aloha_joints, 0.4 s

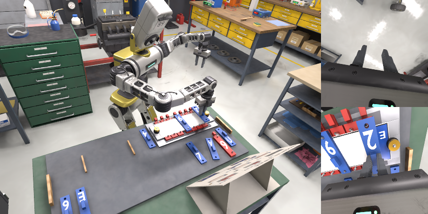R joints 85 7 -81 74 -97 97 -84, 482 12 93, 0 0 -100, 51 86 0, 13. L joints 120 97 -95 125 102 -112 -64, 276 399 184, 0 0 -100, -100 10 0, 40. Torso joints 386. Base. Camera 712 -917 860, -38 68 -63, 84 53 7
[2.091, 1.686, -1.657, 2.186, 1.784, -1.954, -1.125, 0.37, 1.487, 0.130, -1.406, 1.297, -1.698, 1.695, -1.460, 0.12, 0.386, 0.000, 0.000, 0.000]

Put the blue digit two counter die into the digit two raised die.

[2.091, 1.686, -1.657, 2.186, 1.784, -1.954, -1.125, 0.37, 1.482, 0.135, -1.410, 1.299, -1.697, 1.695, -1.467, 0.00, 0.386, 0.000, 0.000, 0.000]
